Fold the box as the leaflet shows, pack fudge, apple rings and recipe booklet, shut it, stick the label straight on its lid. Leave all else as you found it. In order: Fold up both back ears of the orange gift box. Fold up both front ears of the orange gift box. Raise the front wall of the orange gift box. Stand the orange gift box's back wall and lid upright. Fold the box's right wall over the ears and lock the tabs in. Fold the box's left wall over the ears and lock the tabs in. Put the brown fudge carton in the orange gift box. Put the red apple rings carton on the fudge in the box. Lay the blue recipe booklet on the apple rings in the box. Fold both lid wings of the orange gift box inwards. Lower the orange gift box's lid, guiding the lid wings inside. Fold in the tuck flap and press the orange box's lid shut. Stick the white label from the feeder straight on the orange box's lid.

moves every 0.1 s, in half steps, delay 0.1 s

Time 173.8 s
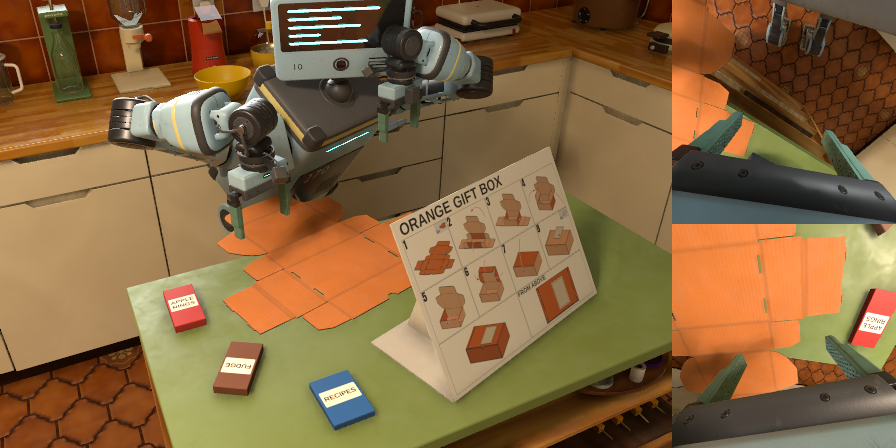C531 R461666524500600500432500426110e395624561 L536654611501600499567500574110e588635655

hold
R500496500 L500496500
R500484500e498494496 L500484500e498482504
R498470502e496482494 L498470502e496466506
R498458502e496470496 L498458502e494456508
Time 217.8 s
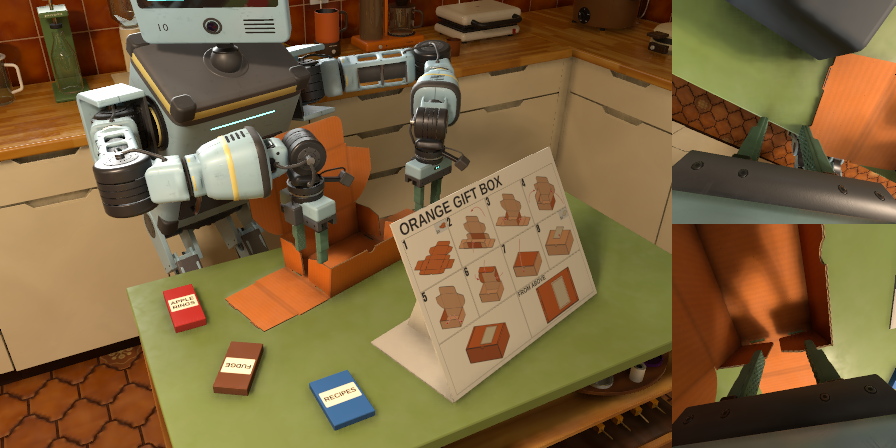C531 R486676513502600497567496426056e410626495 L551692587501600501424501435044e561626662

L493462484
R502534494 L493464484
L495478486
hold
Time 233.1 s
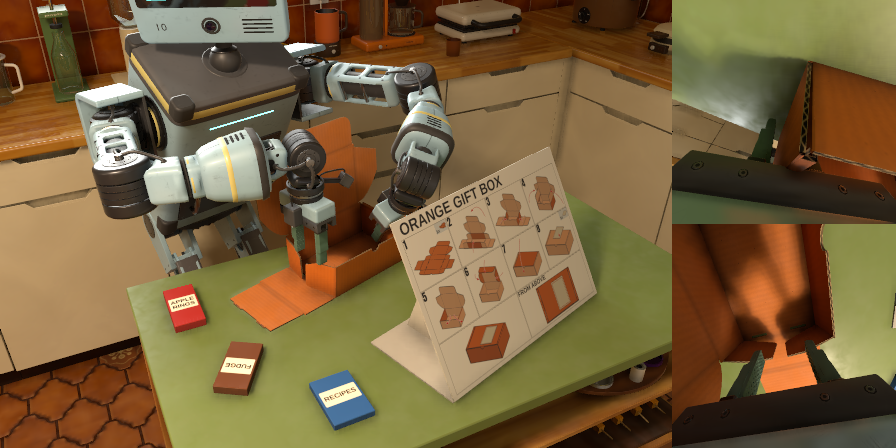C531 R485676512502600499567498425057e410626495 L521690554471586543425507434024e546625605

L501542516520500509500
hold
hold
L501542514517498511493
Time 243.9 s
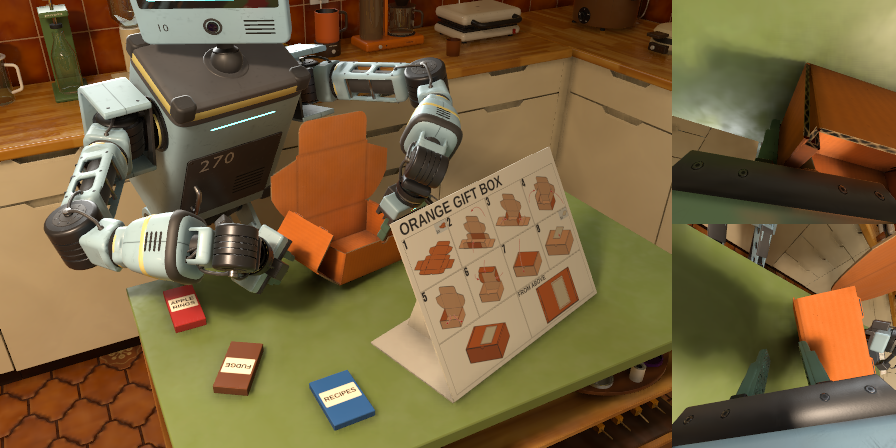C531 R472678503524568569553431549041e386648491 L524690554466590527429494430013e552624614

R500500500500500500504 L498506500502500502490
R494496494 L498508500504500502500
R483492487 L500510502506502502495
R471496473490506500500e462486498 L502512500508504502495
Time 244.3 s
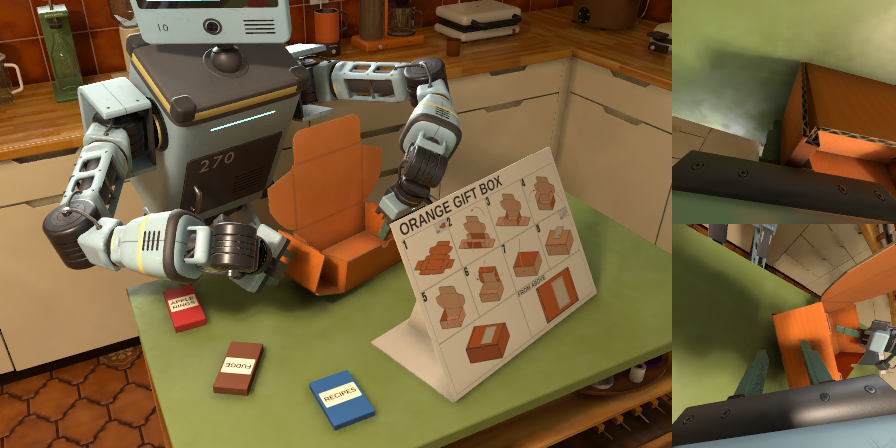C531 R471677503525568569553431549045e386647491 L523690554467590527428495431009e552624614

R458508462478516501500e438478497 L502514500508504502500
R456530458464526502500 L504516500508504502500
R462550464452532502500 L504518500510506504500
R479552479458526502500 L504518500510506506500
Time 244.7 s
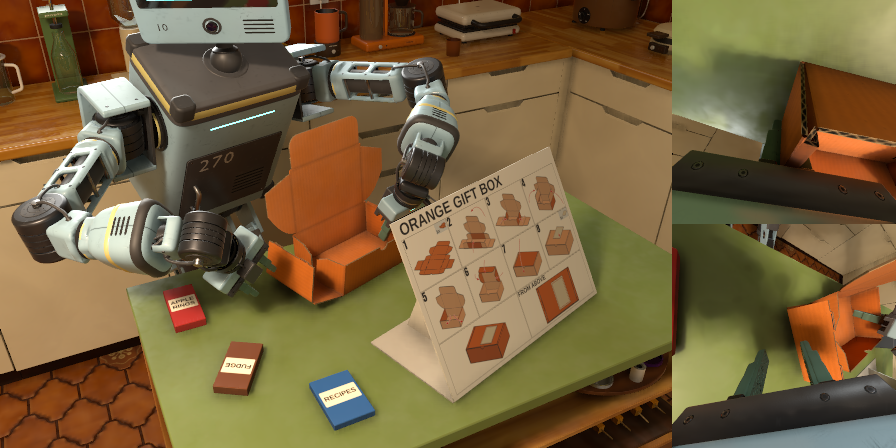C531 R463679496531578554559440553045e373644490 L524690554470590530427498432009e551624611

R496542490474514501500 L504520500510504506500
R504526496488506501500 L504522500
R504512498
hold
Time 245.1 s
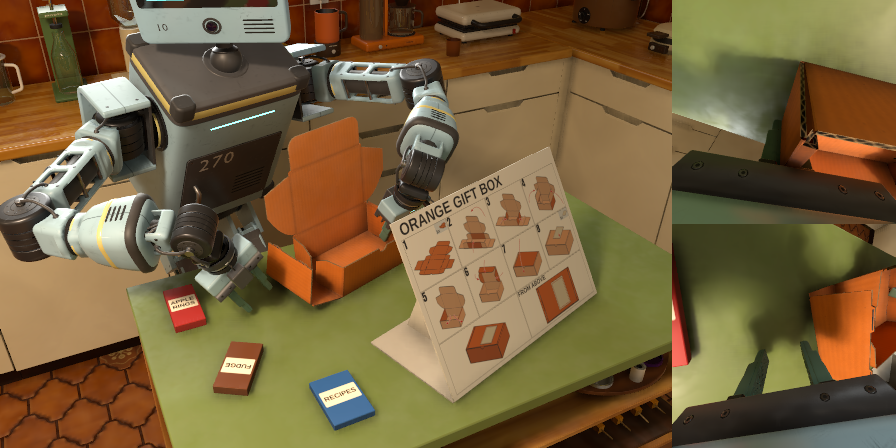C531 R461688494536588531567452557045e365644492 L524690553471590533425500434009e549624610

R504502498
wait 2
R504502496
R504502492500500502500
hold
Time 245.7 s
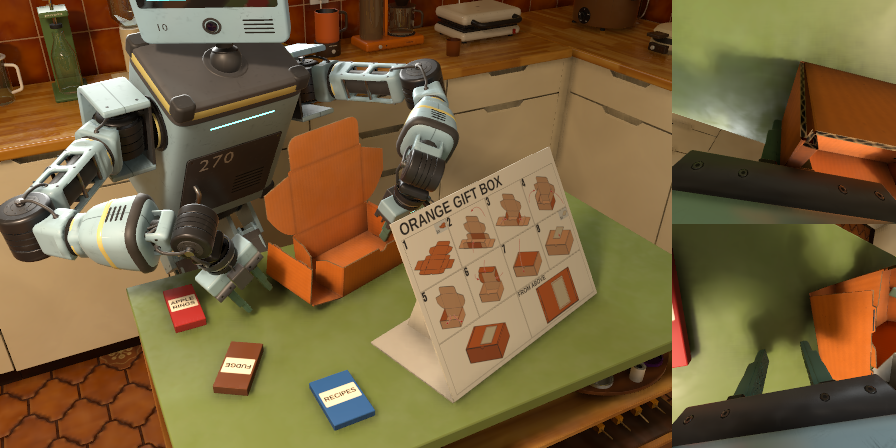C531 R461688494536588531567452557045e365644492 L524690553471590533425500434009e549624609

R504504496
hold
hold
R522502505500498500460
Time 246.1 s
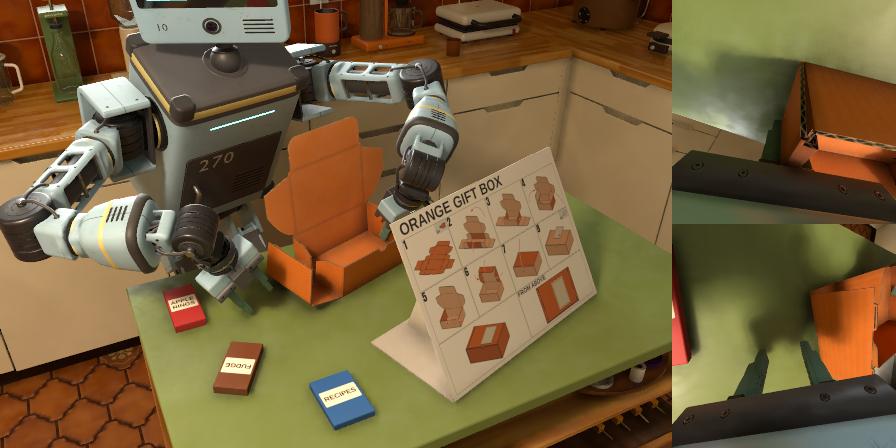C531 R461688493536588531567453557045e366644492 L524690553471590533425500434009e549624609

R541502512500494500460
R539508514498496502460
R529518515
R527522517496500504500e526498497 L502522502508502506500
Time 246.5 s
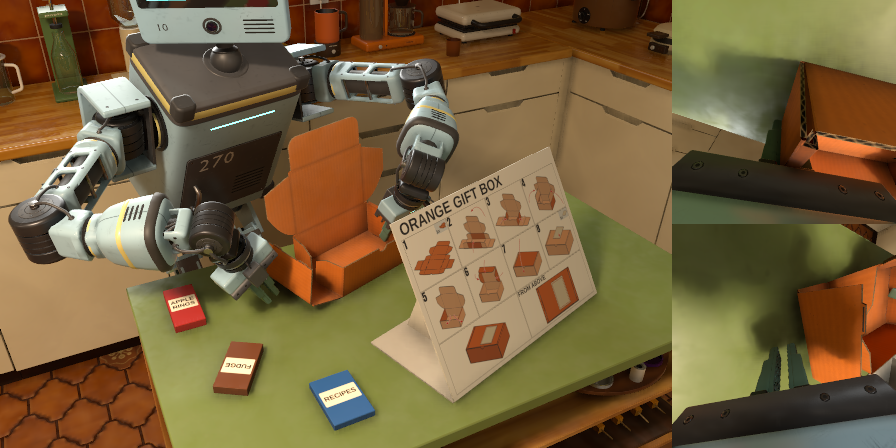C531 R467689496534589531566454560004e371645491 L524690553471590533425500434009e549624609

R529524521494500506500
R529516521
R527508519502500500500
R523498515510500492500
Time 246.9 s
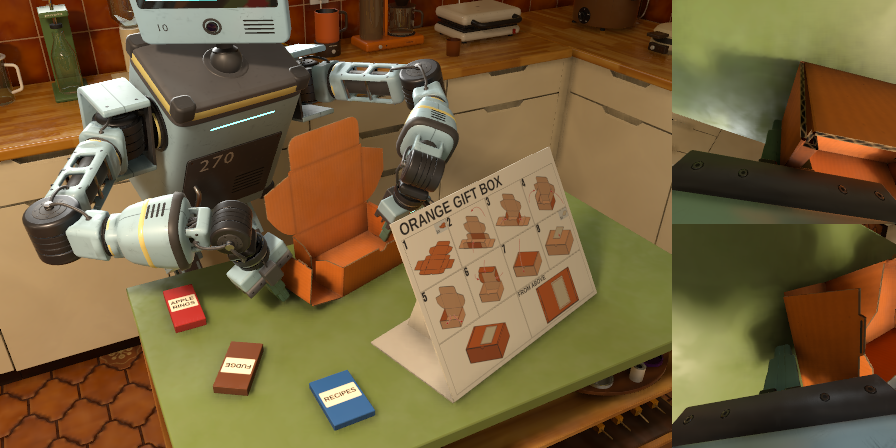C531 R472692501532590528567457561000e377645490 L524690553471590533425501434009e549624609

R521488513517500483500
R521480517525496479500
R521474519531492483500
R519472519531488489500
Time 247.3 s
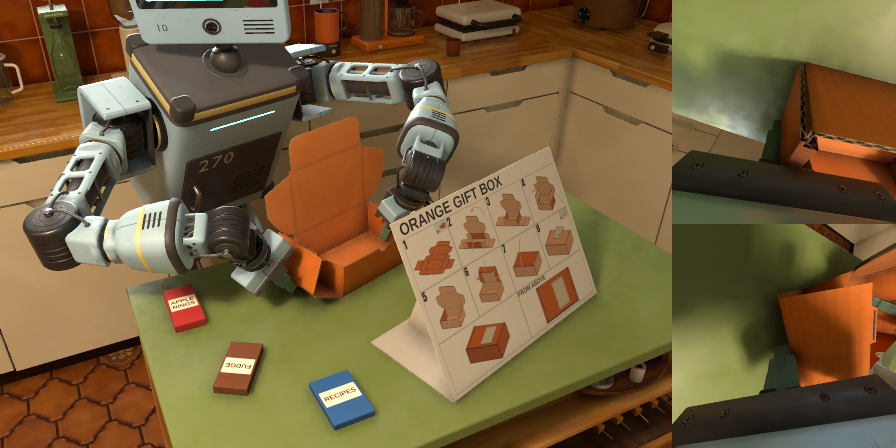C531 R476689505541581541560442555000e377648491 L525690553471590534425501434009e549624609

R519470519530484495500
R517472521526482501500
R519474523522480505500e548498502
R517482519516482509500e550492502
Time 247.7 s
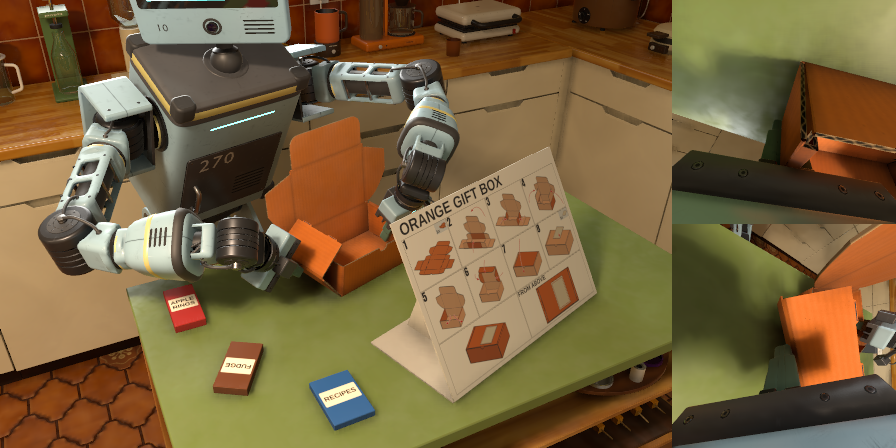C531 R480683510537570562553430548000e382651491 L525690553471590534425500434009e549624609

R513490513510486510500e542492502
R506496508506492506500
R504500502 L498522502506500506500
hold
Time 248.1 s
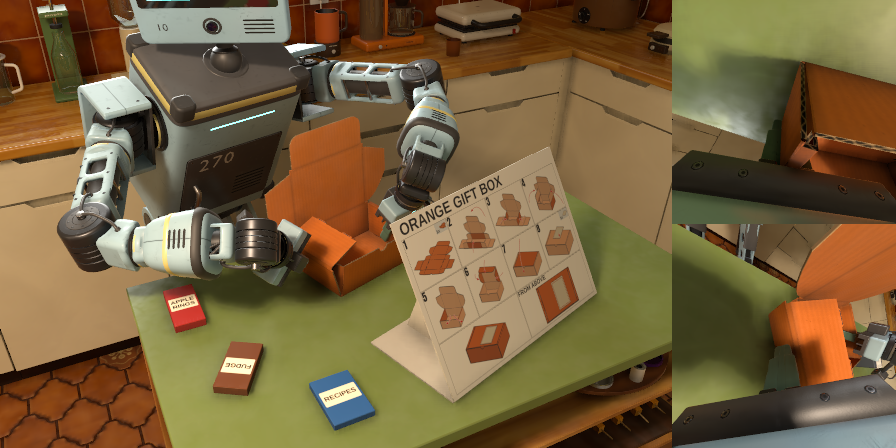C531 R481680513528567569552429547000e391650492 L525690553471590534424501434009e549624609

hold
hold
R485506487502498502540
R471508481504496504540
R482492491506494506539
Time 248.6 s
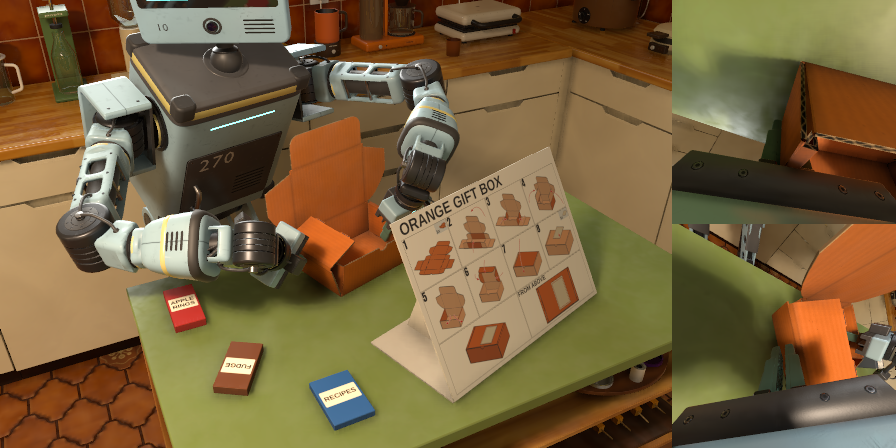C531 R479681511527566570553429547013e390650492 L525690553471590534424500435009e549624609

R504474508506492506500
R523472521506490506500
R531482529506492506500
R540496536502494508500e548490508
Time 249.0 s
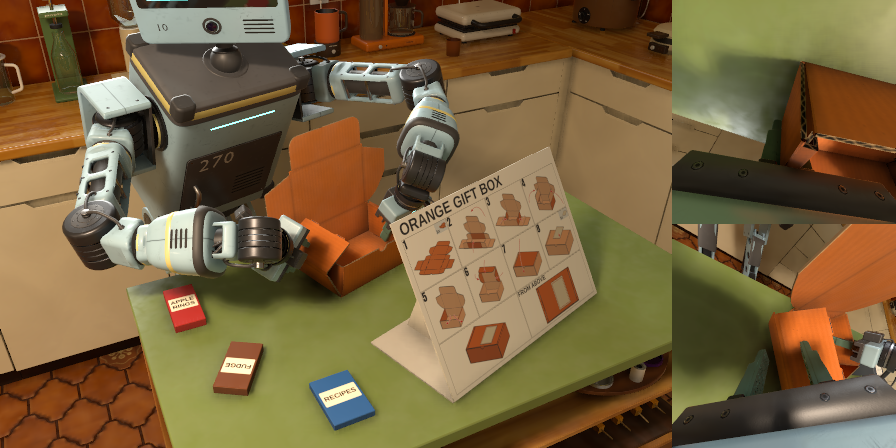C531 R480676514520564574553429547045e393649492 L525690553471590534424501434009e549624609

R544506536497496512500
R537508530493498514500
R525510521489498517500
R516510509483498521500
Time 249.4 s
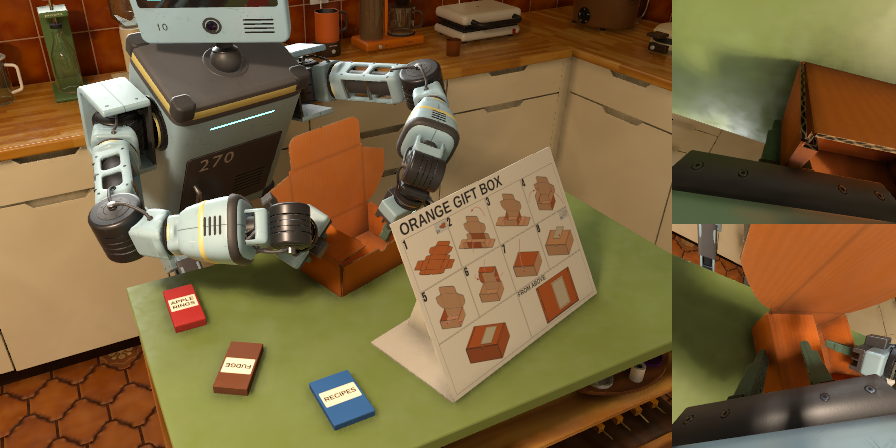C531 R487677521512568572558436551045e404647494 L525690553471590534424501434009e549624609

R512516507477500527500
R512524507472500533500e549464516
R512532507468500536500
R510538508470500535500
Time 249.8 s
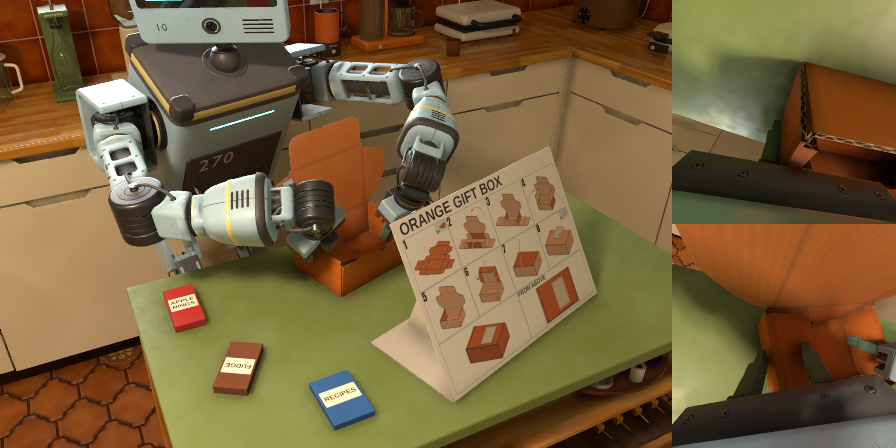C531 R488679522494582558569462561046e414640496 L525690553472590534424501434009e549624609

R508544506472500533500
R508548504475500529500
R506546504479500521500
R506532504488500511500
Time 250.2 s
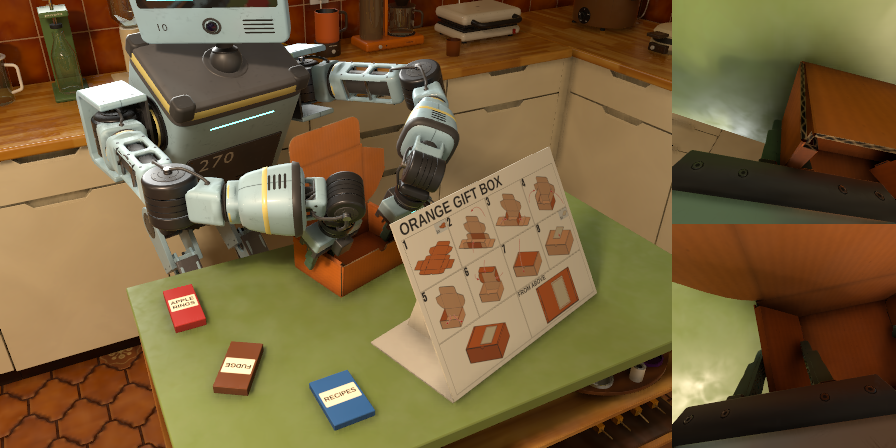C531 R489686522473588539575494566046e426636502 L525690553471590534424501434009e549624609

R504516502
hold
hold
hold
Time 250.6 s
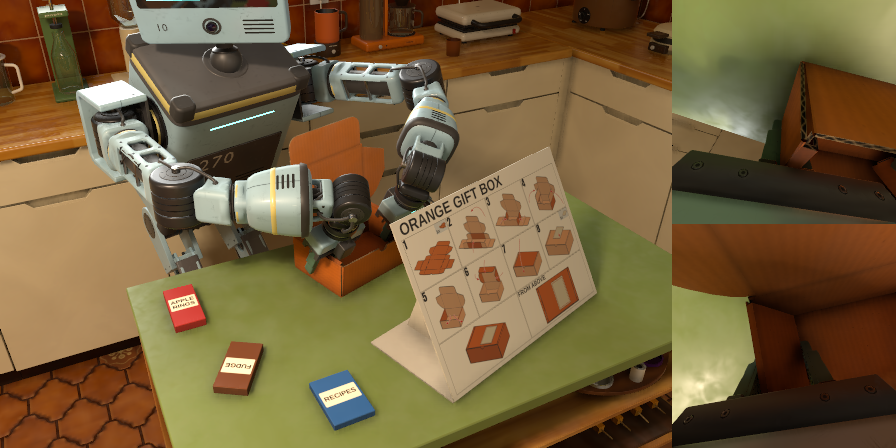C531 R489688522470589535575499566046e429637504 L525690553471590534424501434009e549624609

R498508494502500500490
R489510488500500502490e490498492
R485512487500500500490e483498489
R483508483500500500490e479500487
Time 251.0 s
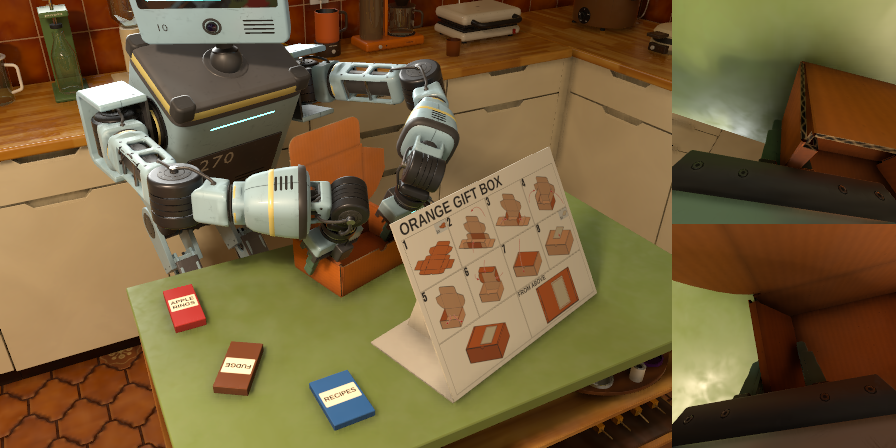C531 R487689521469589535575500566030e428636504 L525690553471590534424501434009e549624609

R489506486502502500490e486502491
R498506492502500500474
hold
hold
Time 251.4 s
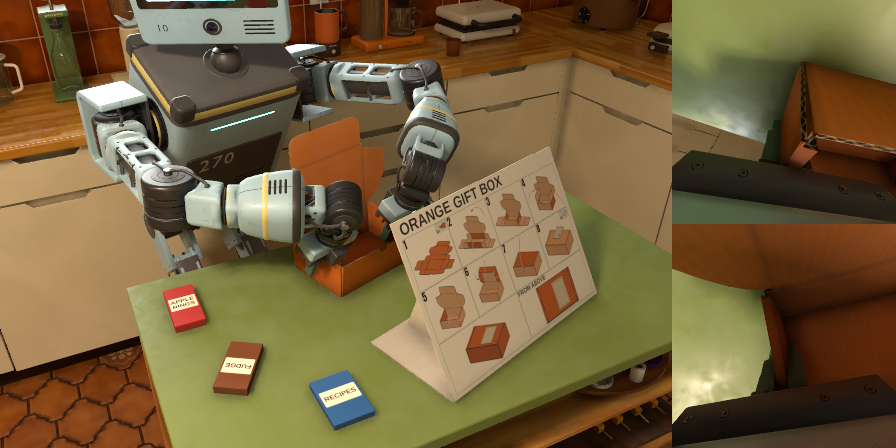C531 R485690519469588535575500567009e425637502 L525690553471590534425500434009e549624609

hold
R502502498500500500500 L502502498500500500500
hold
hold
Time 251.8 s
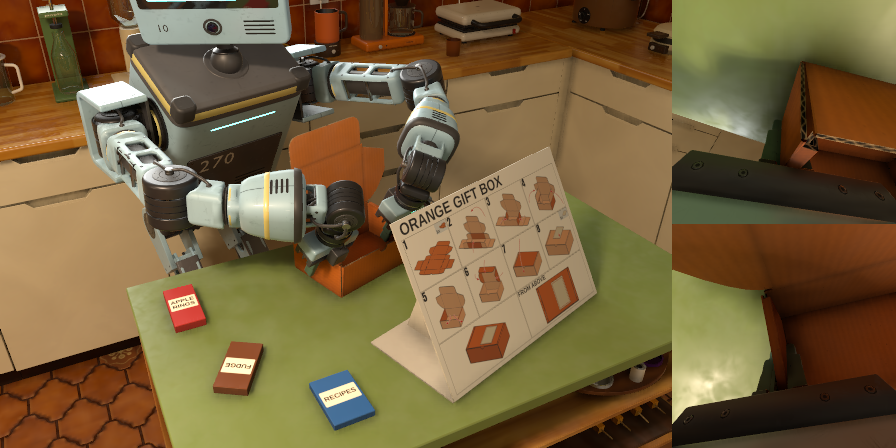C531 R485690519468588534575501567009e425636502 L525690553471590534425500434009e549624609

hold
R500502500
hold
L500508502502500502500
R502504504502502498500 L498514504504500504500
R502506504 L498518506
hold
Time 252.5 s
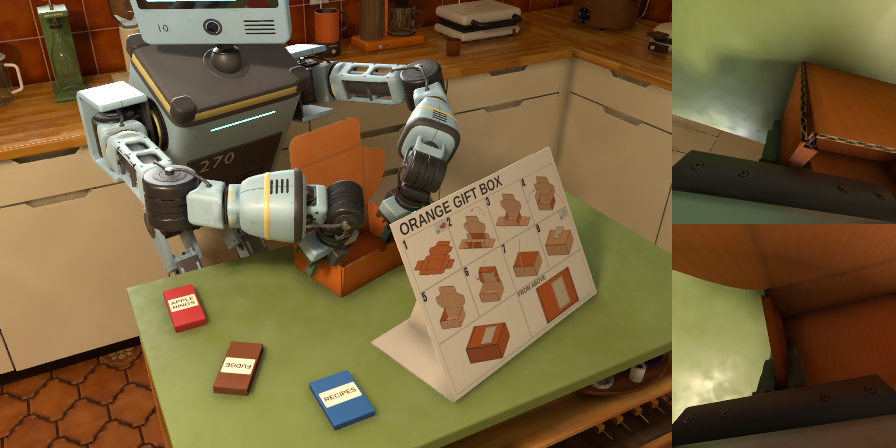C531 R485690519468588534575501566009e426636502 L525690553471590534424500435009e549624609

hold
R500512502504502502508
R498520502506502506500
R496528504506500510500 L498518504506500504500
R496534504506500510508
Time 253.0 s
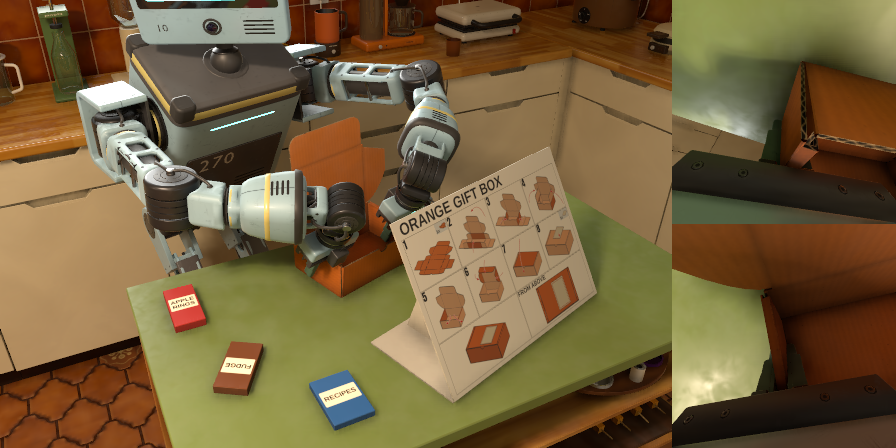C531 R485691519467588535575501566009e426637503 L525690553471590534424500435009e549625609

R494540504507502512500
R494544504507502514500
R492544504
hold
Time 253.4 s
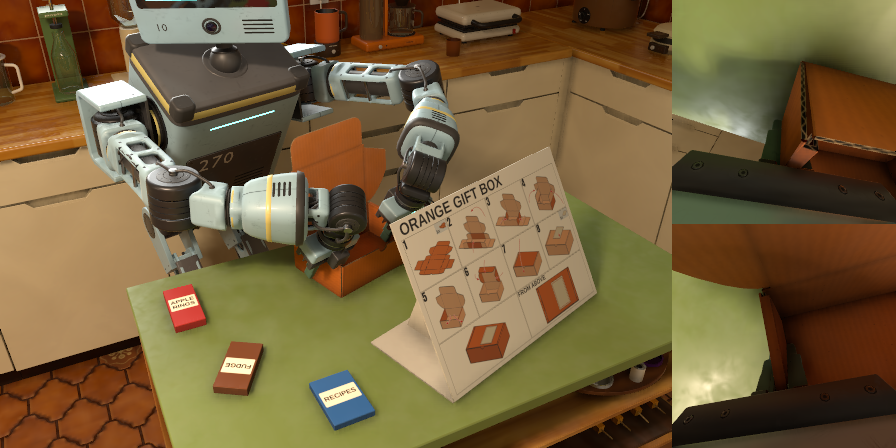C531 R485692519466588535575503566010e427638503 L525690553471590534424500435009e549625609

hold
hold
hold
hold
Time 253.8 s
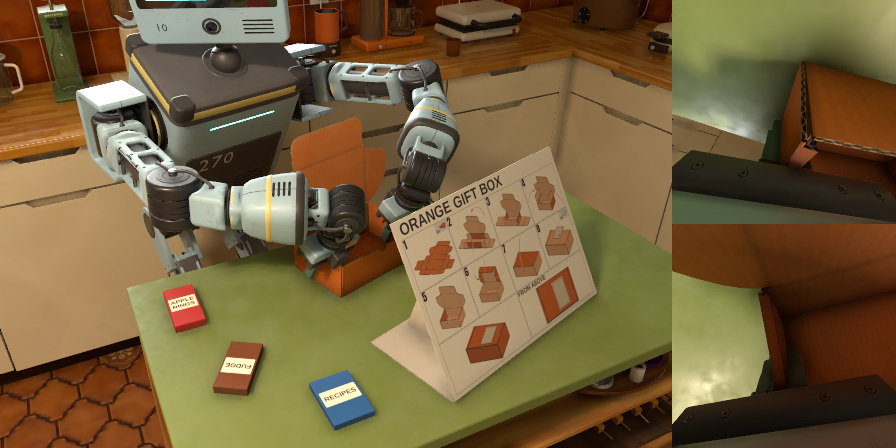C531 R485692519467588534575503566009e427638503 L525690553471589534424500435009e549625609

L498524506512500505508
R492542504511500516500 L498530506518500507500
L498536508522500507500
L498542508524500505500
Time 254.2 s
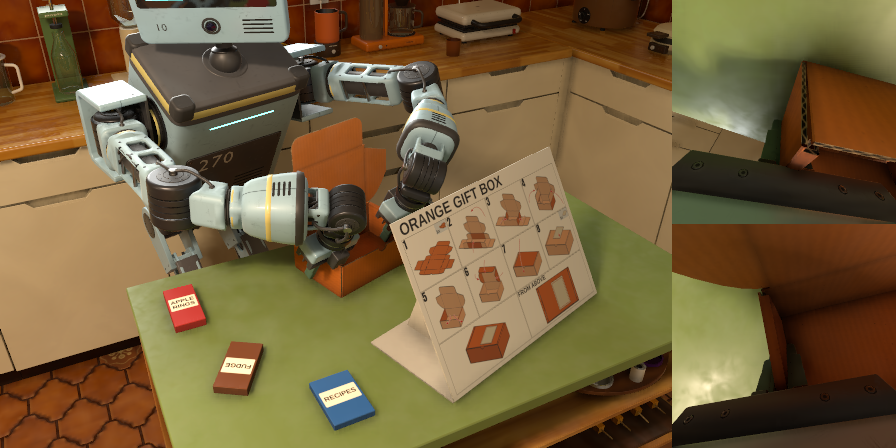C531 R485692519467588534575503566009e427638503 L525691553471588536425502434010e548625608

L498542508522500505508
hold
hold
hold
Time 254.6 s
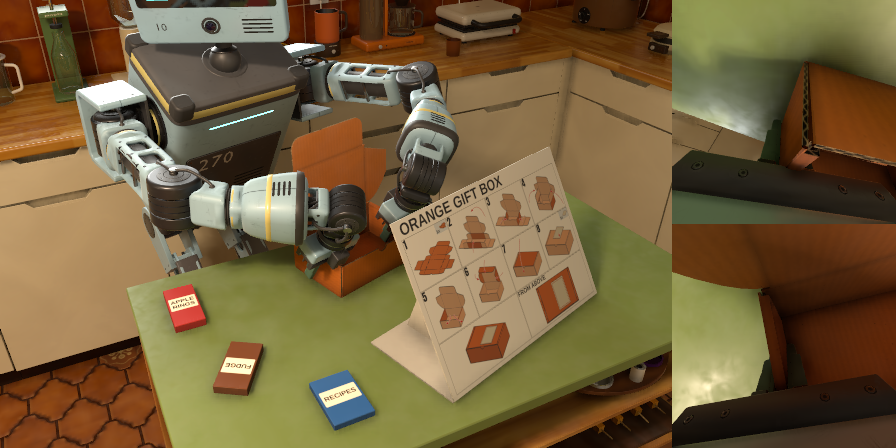C531 R485692519467588534575503566009e427638503 L525691553471588537425504433010e548625607

L500542508522502505517
L502542510524502503500
L504542510524502503500
L505544512524502503500
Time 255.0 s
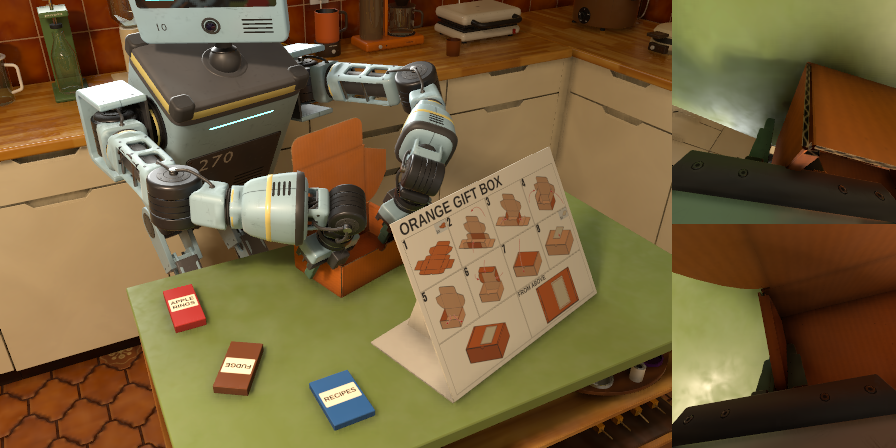C531 R485692519467588534575503566009e427638503 L525691554474588539426507433027e547625606

L505544512524502503500
L505546512524502503500
hold
L504546510
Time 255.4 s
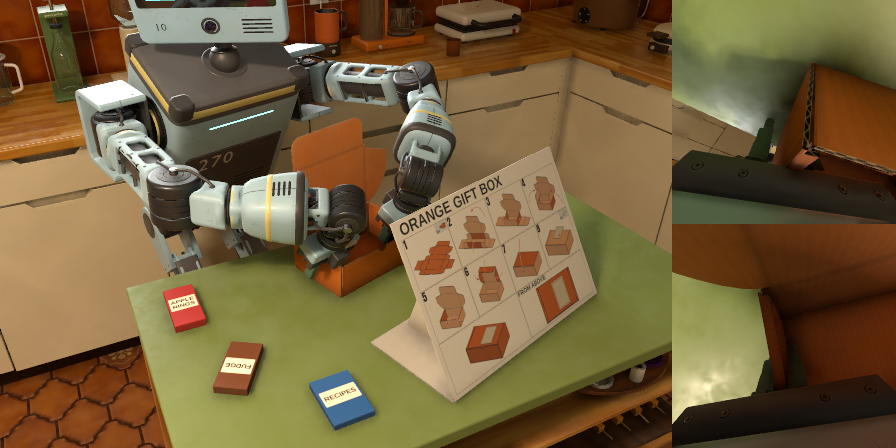C531 R485692519467588534575503566009e427638504 L526691554476588542426512433028e546625605

hold
L504546510
R492538504511500516535 L504542510520502505517
R492518504 L504518510
R494496504511500514500 L504490508
R502472496504500504500e506482502 L506468496506502506500
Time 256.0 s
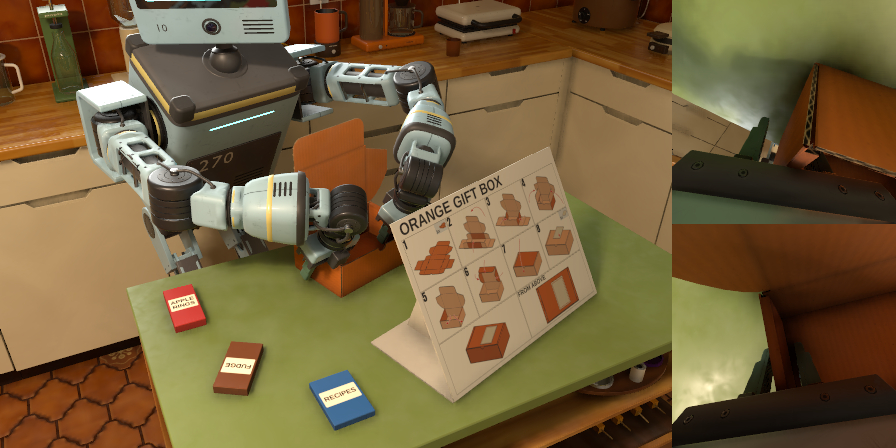C531 R485691519465587535575504566037e428638504 L526690555477586545426514434045e546624604

R513450483496500494500e504462502 L513444483492502502500
R521422475489500484500e500446500 L517420473478502499500
R522412465485500479500 L523412471470502495500
R504420448483500479500 L543420488470502493500
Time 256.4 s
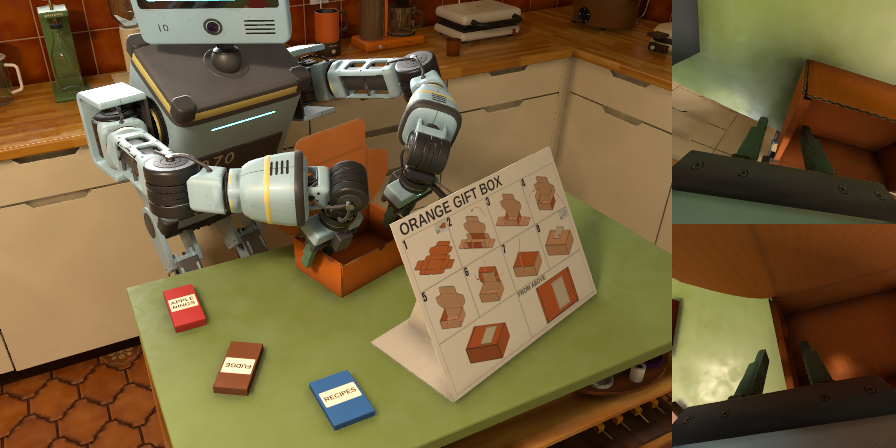C531 R488678515472591530575502566044e427631503 L529676550478591536425507434045e546618606

R477438433485500483500 L565436513476502493500
R448462424487500487500e428474465 L578460540484502495500
R430482423492500490500e418484466 L585482558490502494500e530488577
R424492423494500494500e418490468 L585492566494500494500
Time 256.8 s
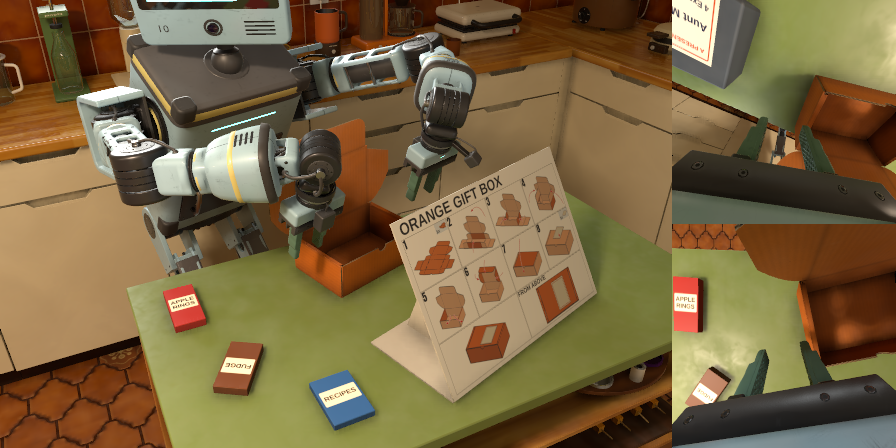C531 R483666502483596521575499566044e416622498 L541664553482596521424500434045e551611619

R431490427494500494500 L579490560494500494500
R445498446 L560498547498500496500
R464498466496500498500 L539496530498500496500
R483502483 L519500513
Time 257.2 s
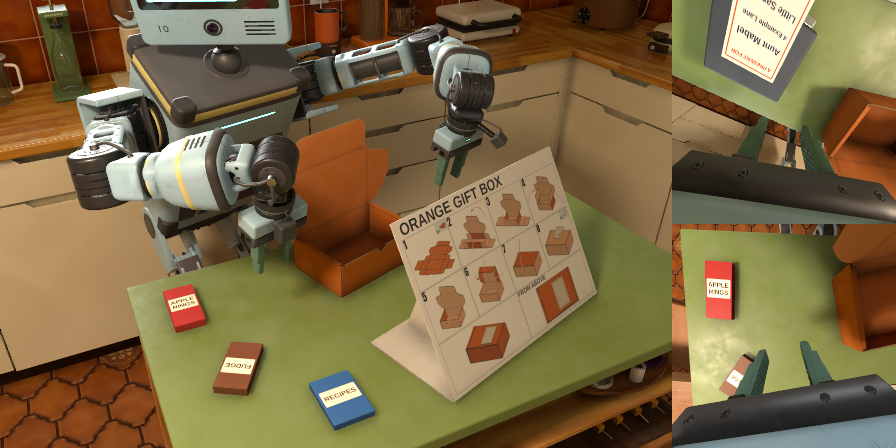C531 R468664487487598517575499566044e401621493 L559662567486598516424500435045e556610633

hold
hold
hold
R500502500
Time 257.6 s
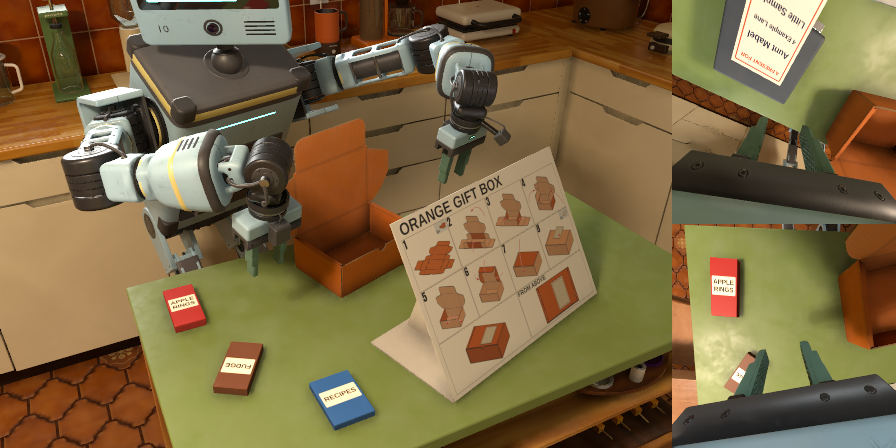C531 R467664485487598516575499566044e398621492 L560662567487598516424500435045e557610635

hold
R498502502
R498502504
hold
hold
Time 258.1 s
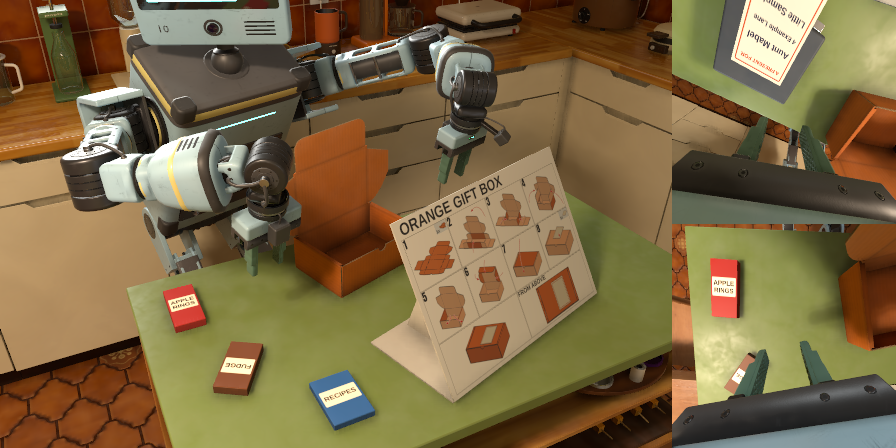C531 R466664486487598516575500566044e398621492 L560662567487598516424500435045e557610635

hold
B503502501
B514507504
B527512507
B535516509
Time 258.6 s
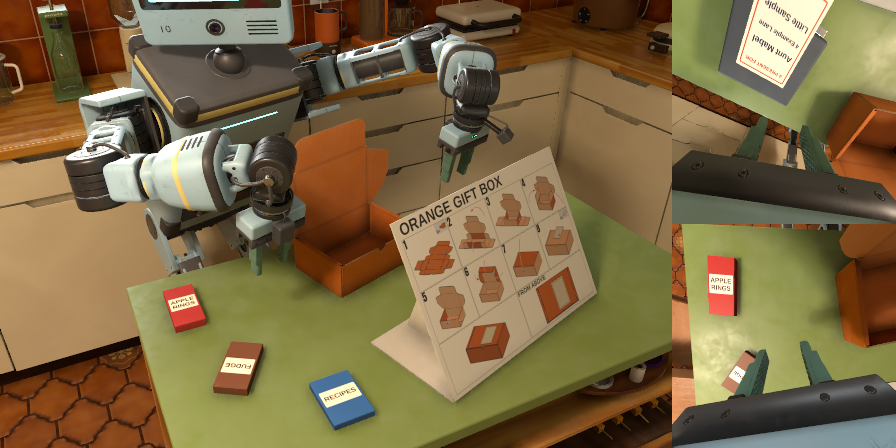C531 R470663485487598515575499566044e401621491 L563661567487598516425501434045e559610635

B533515509
B521510506
hold
L488492507
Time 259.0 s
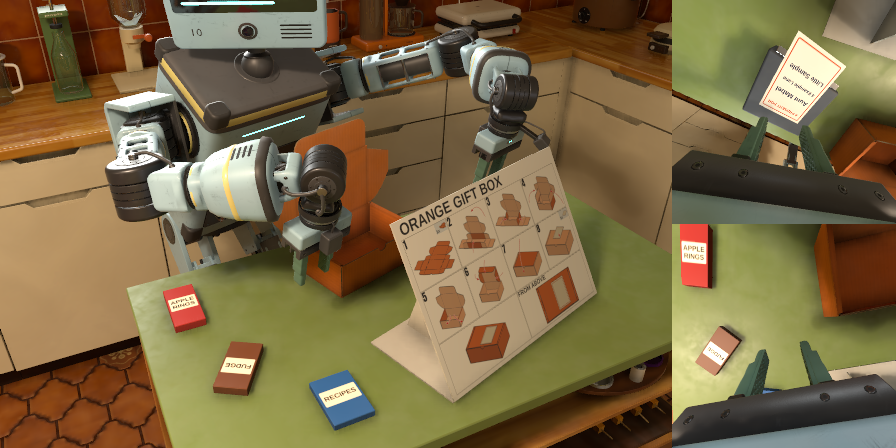C531 R487665479486598516573500568044e418621485 L579663564486598516426500432045e572610632

hold
hold
hold
hold
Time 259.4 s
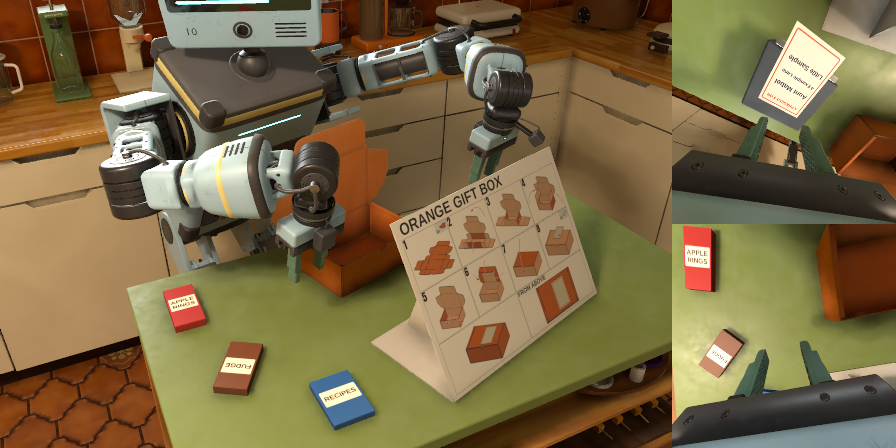C531 R485664480486598515573500568044e417621485 L577662565486598516426500432045e571610632

hold
R489500488496508498540
R479500471492520496540
R458500448486538491533
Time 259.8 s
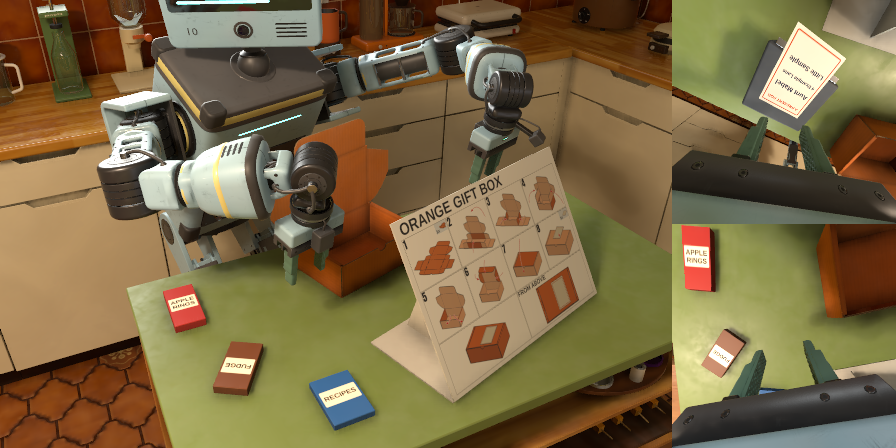C531 R484664479488598514576500565060e416621485 L577662565486598515426500432045e571610632

R441502431481552489500
R432508421486558491500e422504492
R434516419496558494500e434506497
R436524419508558500500e454514498
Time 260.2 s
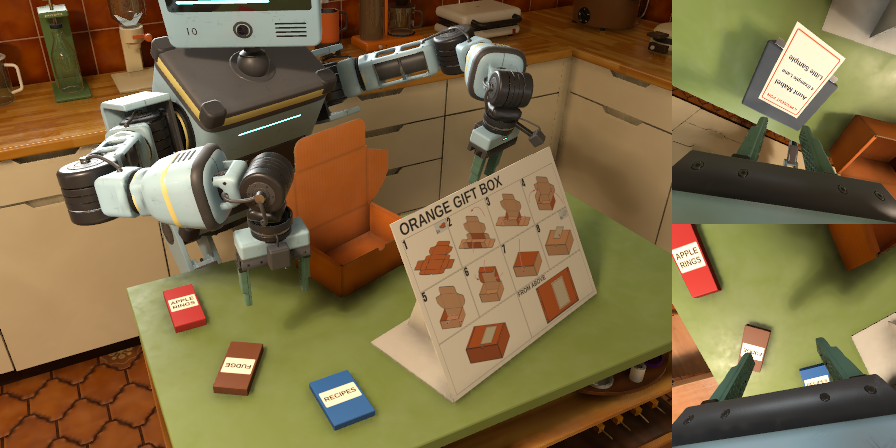C531 R471665463498600506595500531086e400622483 L576662565486598515426500432045e571610632

R440534423518554501500e478522497
R447546434520548503500e492524496
R456556448518538501500
R477550471510520502500
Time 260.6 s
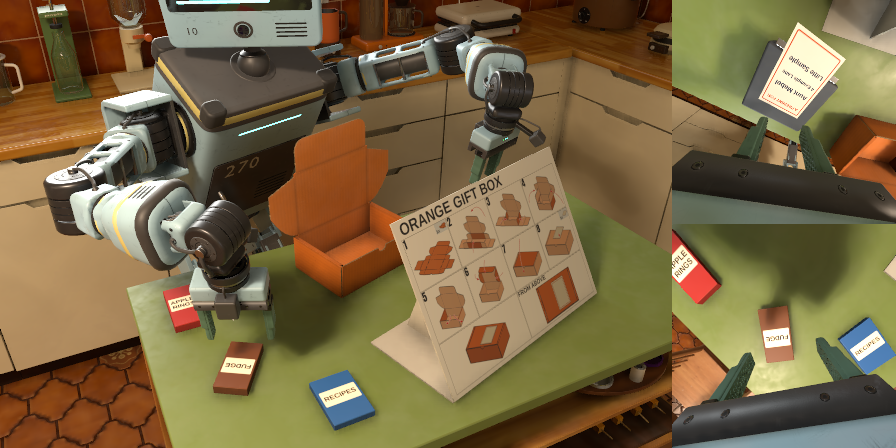C531 R458674448502598518600499492086e394626482 L577662565486598515426500432045e571610632

R494538490
R502520500500500500500
hold
R500500500
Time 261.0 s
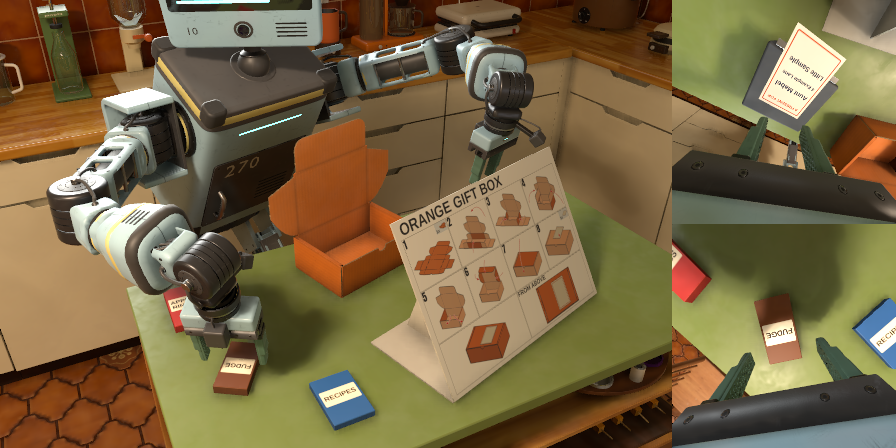C531 R456681445503598521599500487086e394630482 L577662565486598516426500432045e571610632

hold
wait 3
R500498502
hold
hold
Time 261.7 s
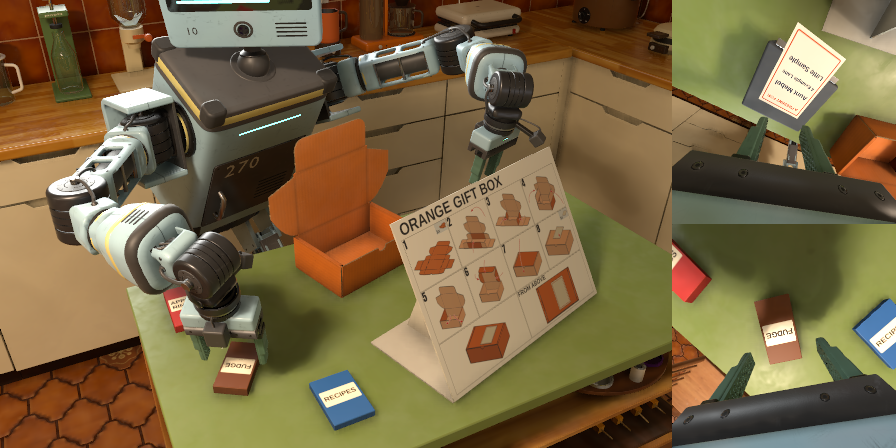C531 R456680446503598521599500487086e394630482 L577662565486598516426500432045e571610632

hold
R496516502500502500500
R492534504
R492552506500502500500
R494562504
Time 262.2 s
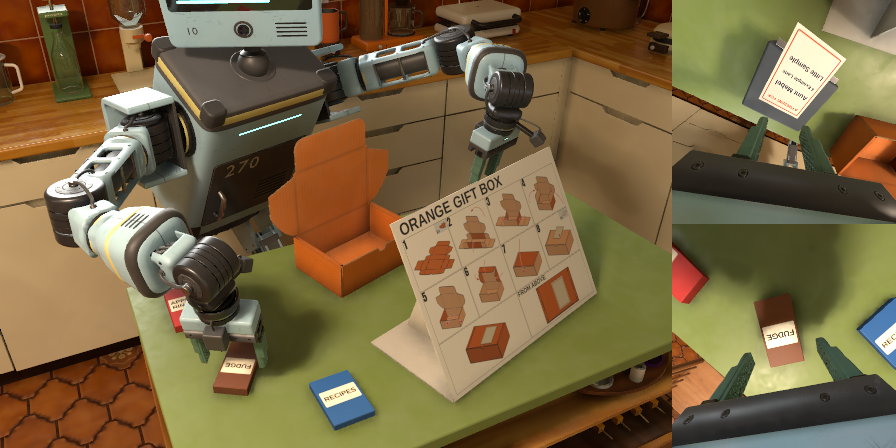C531 R456684446503598521599500486086e392631482 L577662565486598516426500432045e571610632

R496552502
R498532500
R500514500e500496500
Re500496500
